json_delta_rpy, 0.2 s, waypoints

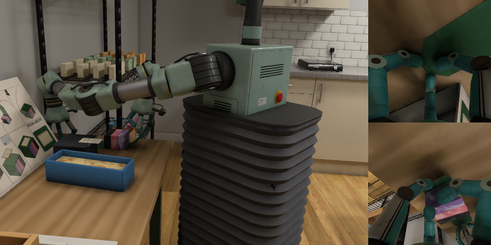R 347 203 836, 8 6 -100, 36 93 8, 11, tips 0 -2 148, 16 9 108, -17 9 109. L 594 400 780, -9 -8 -99, -77 -62 12, 24, tips 0 18 129, 20 -9 132, -18 -9 132. Base. Camera -595 983 1258, 65 -70 -29, -73 -69 4

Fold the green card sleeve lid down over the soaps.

{"right": {"position": {"x": -13.5, "y": -11.2, "z": -12.6}, "rotation": {"roll": 0.2, "pitch": -0.3, "yaw": 0.0}, "grip": 0.09, "thumb": {"thumb_x": 0.0, "thumb_y": 8.3, "thumb_z": -4.2}, "index": {"index_x": 0.1, "index_y": 0.1, "index_z": -0.1}, "middle": {"middle_x": -0.1, "middle_y": 0.0, "middle_z": -0.1}}, "left": {"position": {"x": -0.4, "y": -0.4, "z": -2.7}, "rotation": {"roll": -0.1, "pitch": 0.2, "yaw": -0.1}, "grip": 0.06, "index": {"index_x": -7.5, "index_y": 2.5, "index_z": -3.5}, "middle": {"middle_x": 7.4, "middle_y": 2.3, "middle_z": -3.6}}, "base": {"forward": 0.1, "left": 0.2, "turn_left": 0.0}}
